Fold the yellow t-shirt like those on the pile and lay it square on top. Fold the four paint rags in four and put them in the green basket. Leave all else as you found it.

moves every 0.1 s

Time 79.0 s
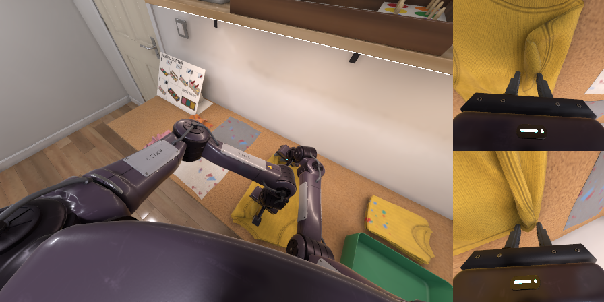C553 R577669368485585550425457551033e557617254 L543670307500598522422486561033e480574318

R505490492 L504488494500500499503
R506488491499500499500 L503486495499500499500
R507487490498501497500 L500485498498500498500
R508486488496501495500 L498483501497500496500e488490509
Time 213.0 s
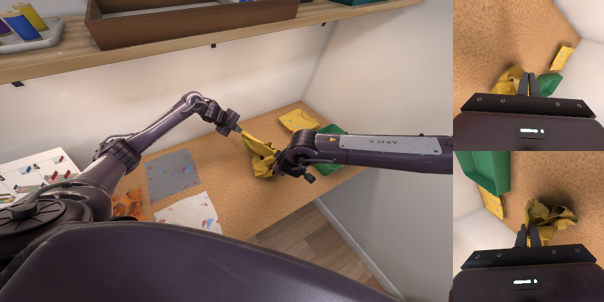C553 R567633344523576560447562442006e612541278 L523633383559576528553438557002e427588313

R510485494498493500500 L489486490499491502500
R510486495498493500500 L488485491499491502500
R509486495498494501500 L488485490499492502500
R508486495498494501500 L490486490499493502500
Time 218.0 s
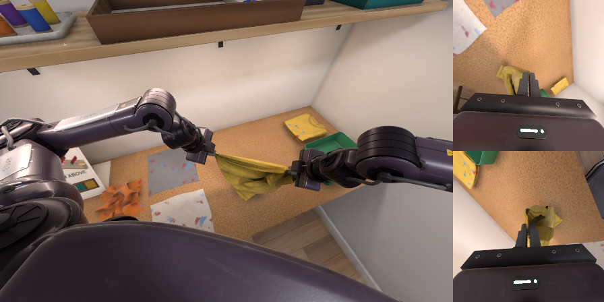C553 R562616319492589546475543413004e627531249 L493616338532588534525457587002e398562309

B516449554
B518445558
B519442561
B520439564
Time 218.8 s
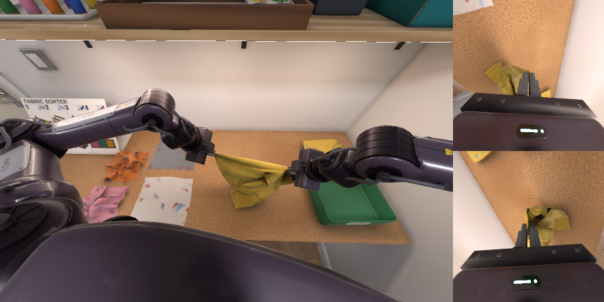C553 R562616319492589546475542413004e628531252 L492616339531588534525457587002e398562307

B517447555
B515453550
B512459543
B510466536
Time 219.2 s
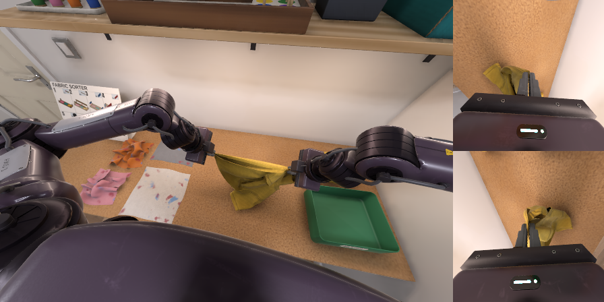C553 R561616319491589545475542413004e626531249 L492616338531589534525457587002e397562307

B507474528
B505483518
B502492509
hold
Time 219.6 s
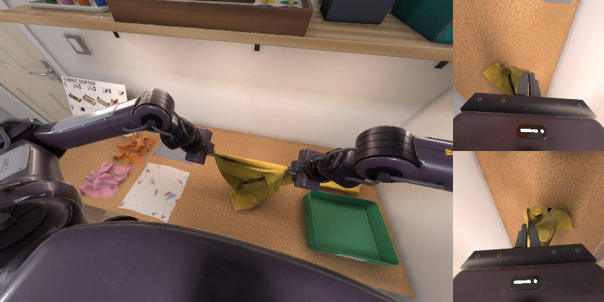C553 R561616319491589546475542413004e627531251 L492616338531589534525457587002e397562306

hold
hold
hold
hold
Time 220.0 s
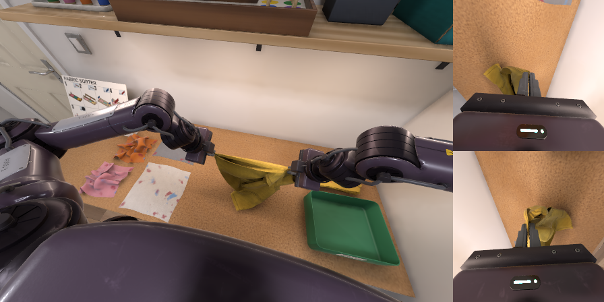C553 R562616319492589546475543413004e629531251 L493616338532588534525457587002e399562306

hold
hold
hold
hold
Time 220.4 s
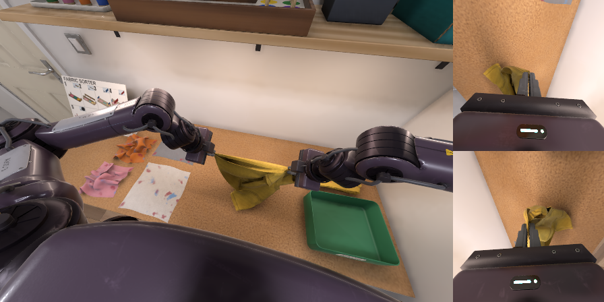C553 R562616319492589546475542413004e628531251 L493616338532588534525457587002e398562306

R500500500 L500500500
R501502501 L501502501e501498502
R502505503499500500500 L501505503499500500500e501496502
R502507505498500500500 L501507505498500500500e504497503
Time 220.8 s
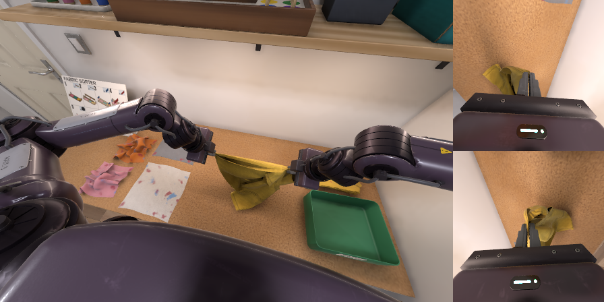C553 R562618320492589545475542412004e628531252 L493618340531589533525458587002e399561307

R502510507498500500500 L502510508498500501500
R503513509498500501500 L503512510498500501500
R504515511497500501500 L503514511497499501500
R505516512497500501500 L504516512497500501500
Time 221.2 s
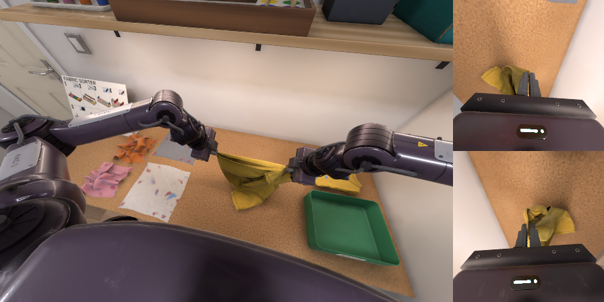C553 R564624325490591541475538411004e627533255 L495624344530591530525463589002e401562309

R505517512497499501500 L504517513497500501500
R505517512497500501500 L504517513497500501500
R504517512497500501500 L503517513497499501500
R504517513497500501500e493504514 L503517512497499500500
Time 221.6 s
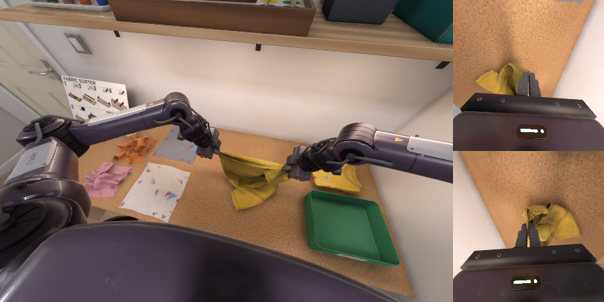C553 R566632331489592536474533409004e625537260 L496632351529593525526467591002e406566311

R504516513497500501500 L503517512497500500500
R504517512497500500500 L503516513498500501500
R504517512497500500500 L504516513497500501500
R505517512497500501500 L504517513497500501500
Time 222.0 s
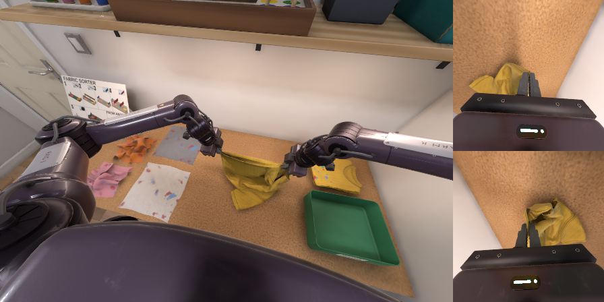C553 R568640337488594532474528408004e622539266 L498640357528594520526472592002e410569314

R504517512497500501500 L504517512497500501500
R504517512497500500500 L503517512498500501500
R504517512498500500500 L503517512498500501500
R504517512498500500500 L503517512498499502500
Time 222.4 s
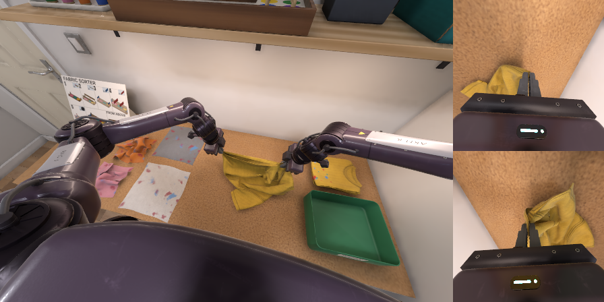C553 R570648343487595528473524407004e619543271 L500648363526595517527476593002e416572316

R504517512497500500500e488508515 L503517512498499502500
R504517512497500500500e486509516 L503517513498500502500
R504517512497500500500e485510516 L503517513498500501500
R504518512497500500500e485512515 L503517512498500501500e511504503
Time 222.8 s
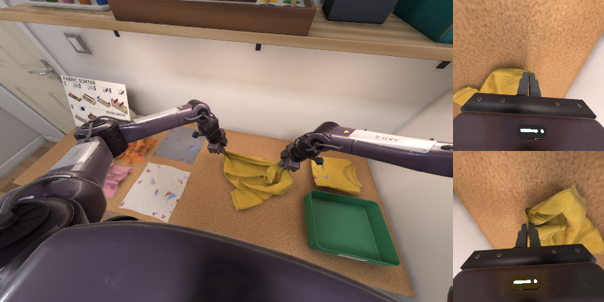C553 R571656349486596523473519406004e613547277 L502656369524596513527480594002e423574319

R504517512498500500500e484512514 L503517512498499502500e523507506
R504517511498500499500 L503517512497499502500
R504515511498501499500 L503515510497500501500
R503514509498500500500 L502513509499500501500
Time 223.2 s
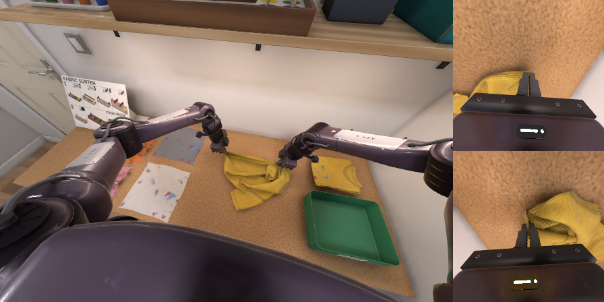C553 R573664354487597520473516405004e607552282 L503664373522597510527484595002e432577321

R502511507498500500500 L501510508499500501500
R502508505 L501508505499500501500
R501505503 L501505503
R501503501499500500500 L500503501
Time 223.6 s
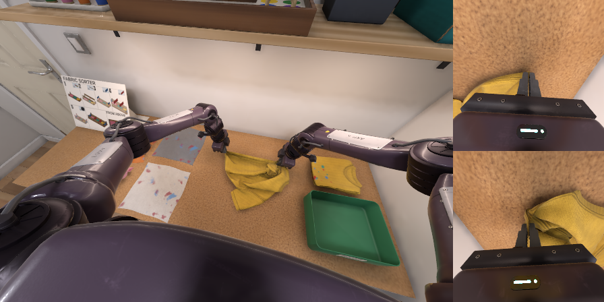C553 R574668357487597518473514405004e603556285 L504668377521597509527486595002e437578321

hold
hold
L499499499
hold
L500499499
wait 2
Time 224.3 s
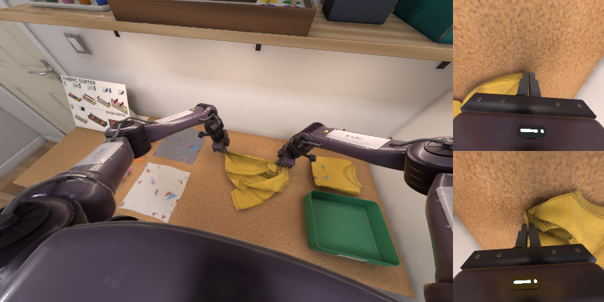C553 R574668357487598518473514405004e603556285 L504668377521597509527486595002e438578322

R499499499
hold
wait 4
R501500499 L499500499
R501501499 L499501499
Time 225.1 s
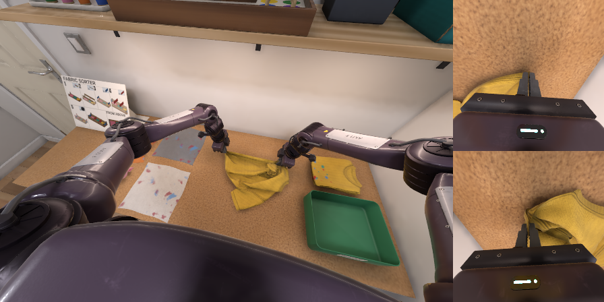C553 R574668357487598518473514405004e602556286 L504668377521597509527486595002e438578322

R500502499 L500504499
R500503500 L500505500
R501504500 L500506500
R501504500500500500512 L500505500500500500511
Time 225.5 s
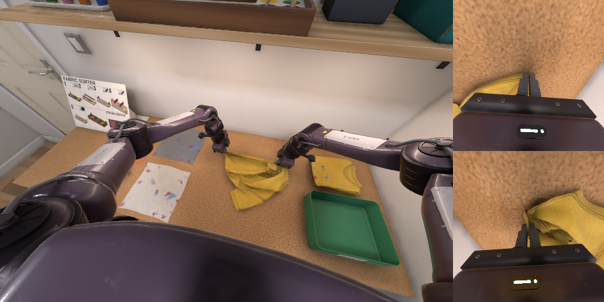C553 R574670357487598518473514405004e602558286 L504671377521597509527486595002e439579321

R500502501 L501503501
R500499501500500500530 L501500502500500500526
R500498500 L500498502
R500496500500500500532 L499497501500500500522
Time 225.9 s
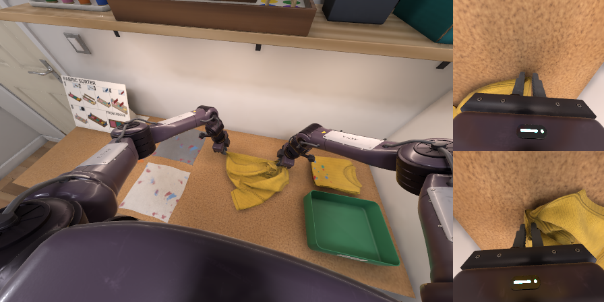C553 R574671358487598518473514405018e601558286 L504672379521597509528486595022e441579322

R500492499 L499494500
R501488498500500500506 L498489500
R503484498 L495485501
R503481497 L493482501500500501504
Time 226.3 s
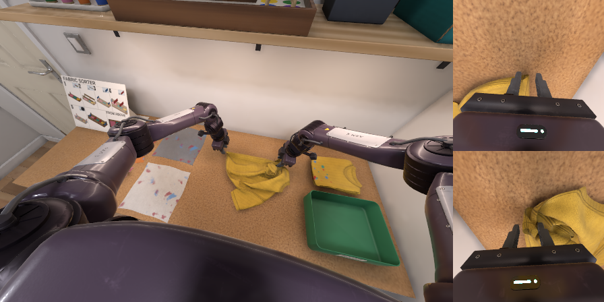C553 R575666358487598518473513405038e603555285 L503668380521597509528486595030e439577322

R504479498 L493481500
R505479497 L492480500
R508478495e506486496 L489481497
R510478492e509485495 L488481493500500499504
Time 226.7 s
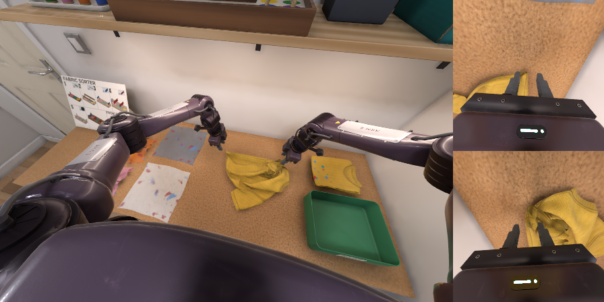C553 R577657357487598518473514405038e607549283 L499660380520598509528486595034e434574322

R513478488e513487490 L485480488
R515478486e513487488 L483480484
R517478486 L482481483
R517480486 L483483483
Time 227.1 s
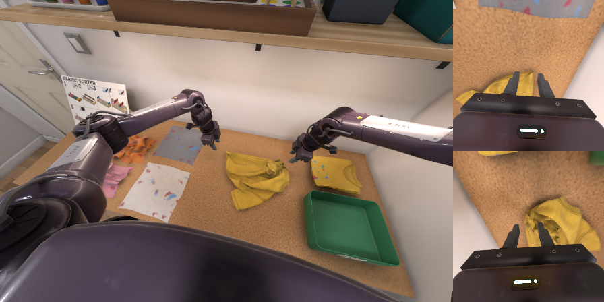C553 R583648353487598518473514405038e614542276 L493652375521597509528485595038e423571319

R514483488 L486486485
R511487490 L488489487
R507491493 L491492491
R504494496 L495495495
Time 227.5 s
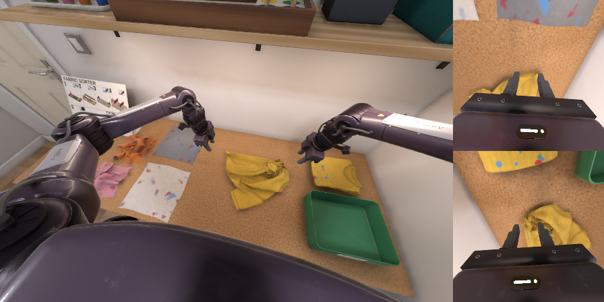C553 R589641348487598518473514405038e618539271 L487646369521597509528485595038e416570317

R502497498 L498498497
L500499498
hold
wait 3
R499499498 L499499499
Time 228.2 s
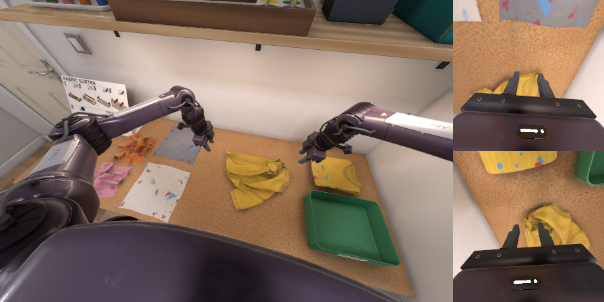C553 R589641348487598518473513405038e618539271 L486646369521597509528486595038e415569316

hold
hold
hold
R500500499501499500500 L501500496500499500500
R501500499501497500500 L504500493499498500500
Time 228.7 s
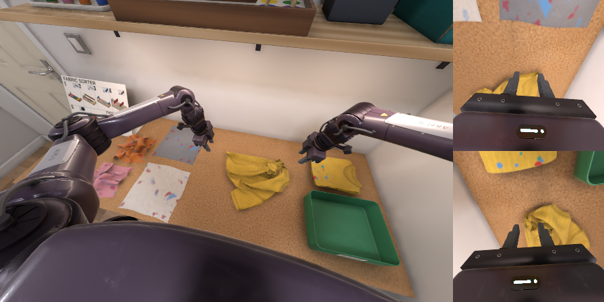C553 R589641348487598518473514405038e619539270 L486646369521597509527486595038e415569316

R502501498501494499500 L509499489499498500500
R502501499501492499500 L514499484499497500500e506498504
R502502499502489500500 L519499478499496499500e506499504
R503503499502486499500e501507500 L523499474498495499500e509500505
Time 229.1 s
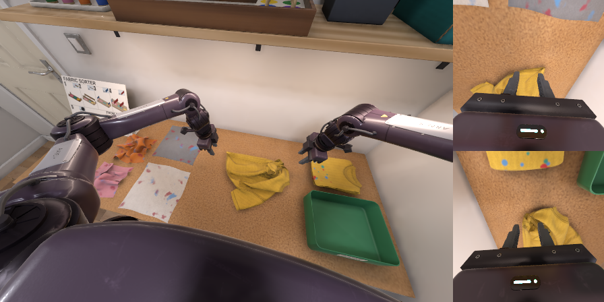C553 R590642348485597518485516402038e619539270 L492646362521597508523488597038e416569317

R504504498503484499500 L525500471497494499500e511500506
R504505498503483499500 L527500470497493499500e512497507
R503505499503483499500 L527500470498493499500e514500507
R502505499503482499500e498505504 L526500471498494499500e515505506
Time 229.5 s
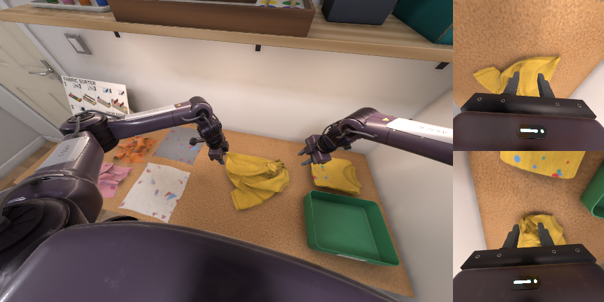C553 R591645348482597518511520403038e619540270 L503646349521598506512491599038e420569319

R502505498503482499500e499509503 L525501472497494499500e515505506
R502505498502483499500e498507504 L524501473497493499500e517499508
R501506499503483499500 L523501476497493499500e517499507
R501506499503482499497 L522501477497494498497e518503505
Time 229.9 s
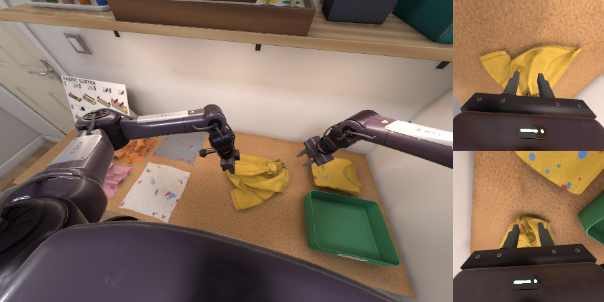C553 R592647347479596516537523410038e619542270 L514647338522597504502495600038e427570322

R500506499503482498500e496506506 L521502477497494499497e517506504
R499506499503482498500e497509505 L520502478498493499500
R500506499503483500500e497510505 L519501481498493499500e518503504
R499506499503483501500 L519502482499494500500e520497506
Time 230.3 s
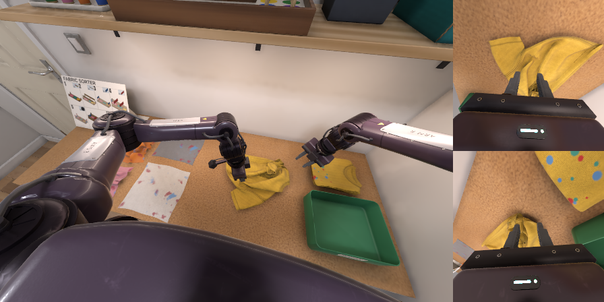C553 R593650347476596514561526425035e618545271 L524648328523597503492499600035e434572324

R498507498503483501500 L520504483500495500500e523499505
R498508498503483502500e495509506 L520506483501495500500
R498508499503483503500e495512507 L519507483501494501500
R496509498503482503500e493511508 L519509483501494501500
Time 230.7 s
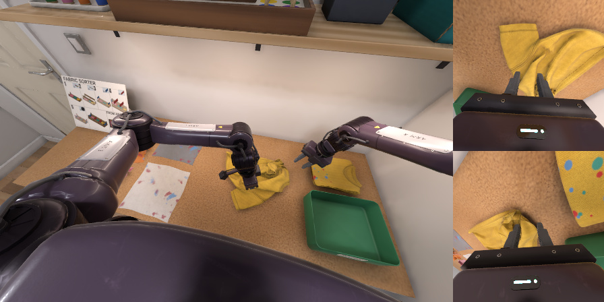C553 R592654347469595511577532445035e617548273 L533651321522597505483498599035e445573325

R495508498504482503500 L519511484501495501500
R495509498503483502500 L517512484501495501500
R496509499503483502500e489513510 L515512487501495500500
R495509498504483503500 L513514488501495500500
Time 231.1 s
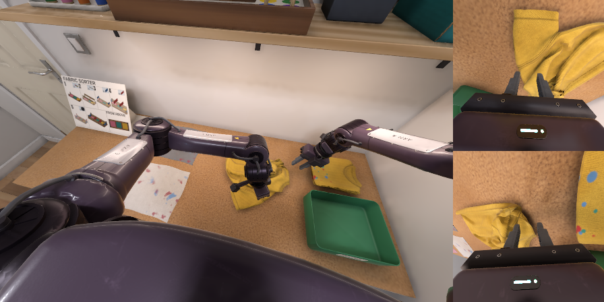C553 R590658347463593507588537470035e614551276 L541656315520598508475497597035e455577324

R495510498503483503500 L511514490501494501500
R495509499503483502500 L509514492501494501500
R496509499503485502500e486514512 L505514495501495501500
R496509498503488502500 L501514497501497500500
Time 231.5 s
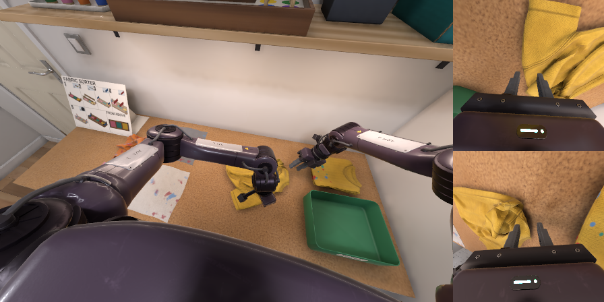C553 R589663347459591502591541492035e609556280 L545662311518598511468495595035e462581321

R496511498501493501500 L499515498
R497511499 L499516499500499500500
R497510498 L499515500
R497507498 L499513499
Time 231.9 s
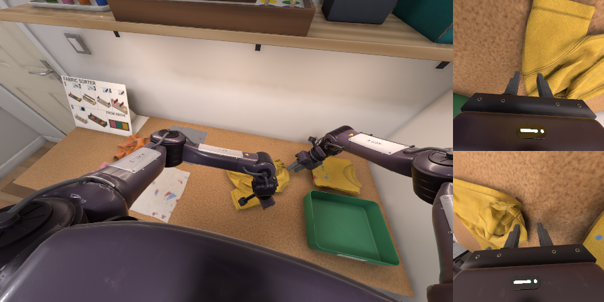C553 R588668347457590499590543501035e606560282 L545670311517598512465495594035e463584319

R496503499 L499509499e498507496
R495500499 L499506500
R493499499 L498505499
R492499499 L499504499
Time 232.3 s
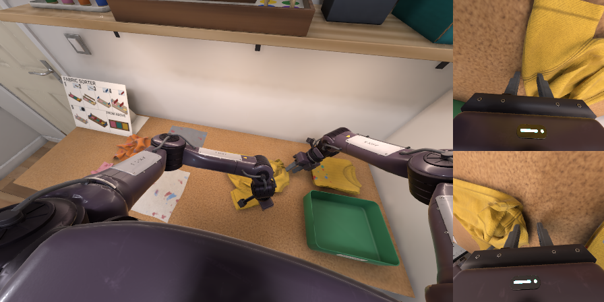C553 R586670347457590500590543501035e606561282 L545674311517598512465495594035e462587318

R492499498 L499503500
R492499498
R492498499 L499502500
R493498499
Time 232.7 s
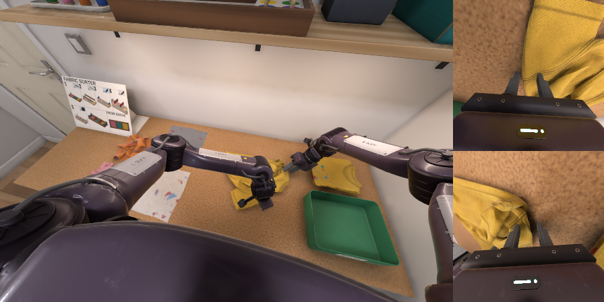C553 R583670347457591500591543500035e606561283 L546675311517598512465495594035e462587318

R495499499
R497500499
hold
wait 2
R498499499
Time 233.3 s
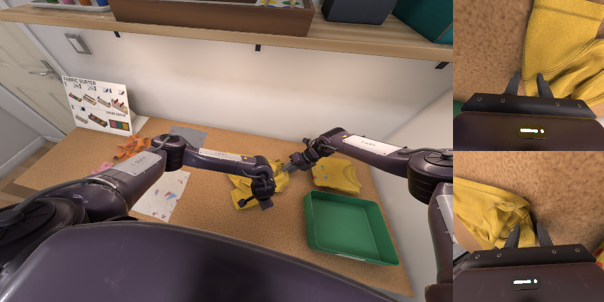C553 R582670347457590500590543500035e606561283 L546674311517598512465495594035e463587318

R497500498
R495500498
R494501497
R494501497
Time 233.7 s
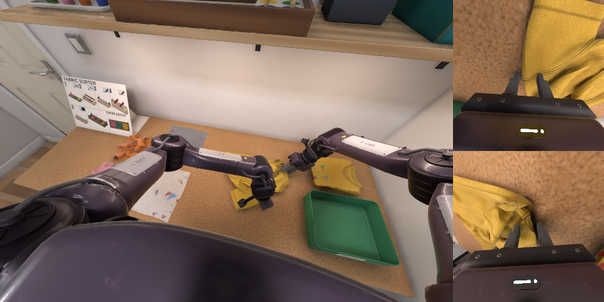C553 R580670346457590500590543501035e606561283 L546674311517598512465495594035e463587318

R496501498
hold
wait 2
R499499499500500500494 L499502499500500500495
hold
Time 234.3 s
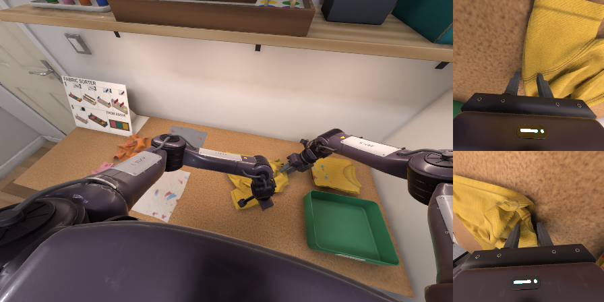C553 R579671346457590500590543500035e606561282 L546675311517598511465495594035e463587318

hold
hold
hold
hold
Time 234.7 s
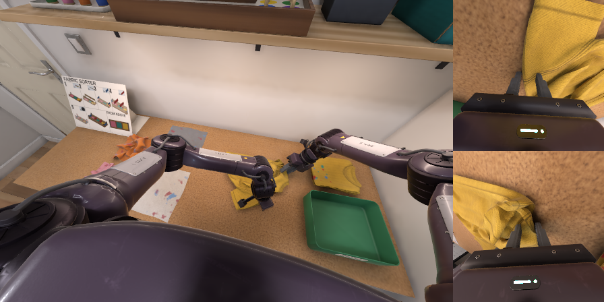C553 R579671346457590500590543500029e606561282 L546675311517598512465495594030e463587318

R499499499500500500494 L498502500501500500493
L498502501
R499499499500500500495 L498502501500500500494
L498502502
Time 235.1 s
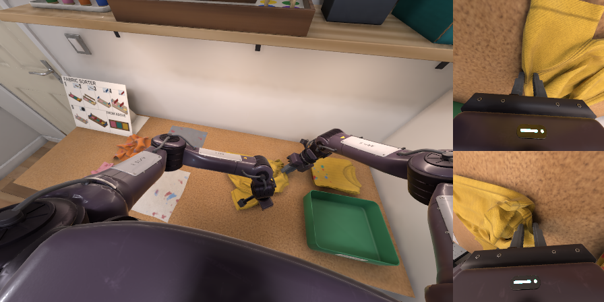C553 R579671346457590499590543500018e606561282 L545675312517598512465494594018e462587318

R499499499500500500493 L498502501499500500494
L497502502
R499499499500500499497 L497502502500500499496
L497502503
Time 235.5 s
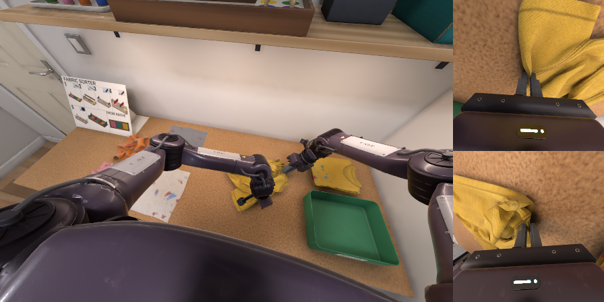C553 R579671346458591499591542500007e606561282 L545674313518598512465495594006e461587318

R499499499500500500495 L497502502500500500495
R499499499 L497502503
L497502502
L497502503
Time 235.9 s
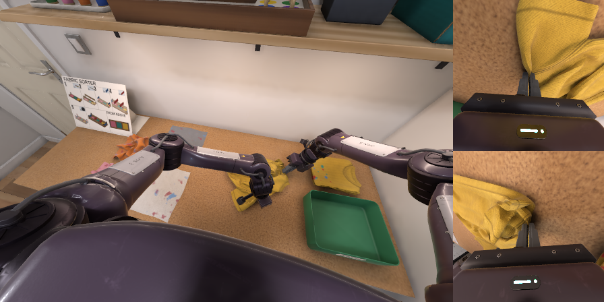C553 R579671346457590499590543500003e606561283 L545674314518598512465495594002e461587318

L497502504
L497502504
L497502503
hold
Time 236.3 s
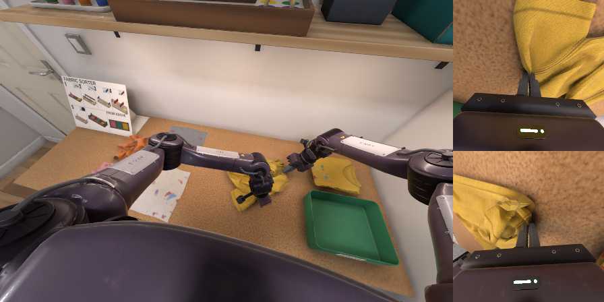C553 R579671346457591499591543500003e606561283 L544674315518598512465495594002e461586319

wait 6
R498499500
hold
hold
hold
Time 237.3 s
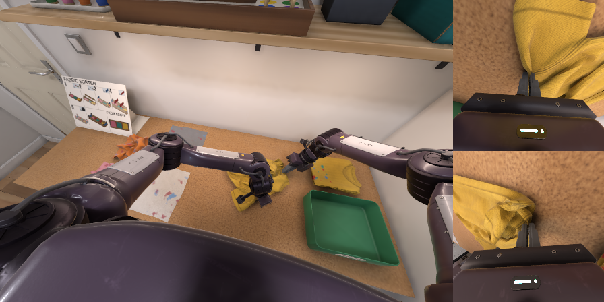C553 R579671346457591499591543500003e606561283 L544674315518598512465495594002e461586319

R499498498501501500500 L496500501
R500496498501503500500 L495499501501501501500
R500493497500505499500 L494496501501502501500
R499490496499506499500 L493491502501503501500
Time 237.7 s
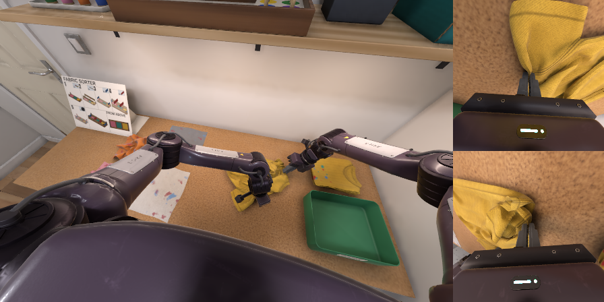C553 R579669345458591502591542495003e608560280 L543673315517598513467494594002e460586319

R499487495500509499500 L490487503501504501500
R499484494500512499500 L489485503502505501500
R500483493499514499500 L487484504502506501500
R500482494499514499500 L486483505502507501500
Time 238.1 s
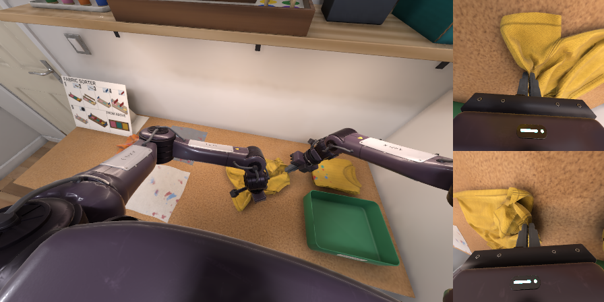C553 R579662343461592509589540478003e616556274 L538667317517598514475491596002e456582321

R498481494500515499500 L485483506502507502500
R497482494500515499500 L485483506502506502500
R498483495499515498500 L485483506502506502500
R498483496499515498500 L485483507502506501500e489485506
